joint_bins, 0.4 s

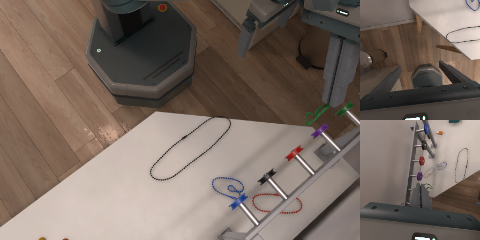R joints 107 6 -78 52 -114 101 -46, 830 -86 396, 46 -21 -86, -88 0 -47, 3. L joints 96 20 -88 96 -84 94 -104, 601 42 169, 0 0 -100, 0 -100 0, 128. Torso joints 645. Camera 834 -409 889, -25 19 -95, 63 78 -1

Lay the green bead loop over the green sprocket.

127 126 127 124 127 126 126 12 128 128 128 128 128 128 128 255 128
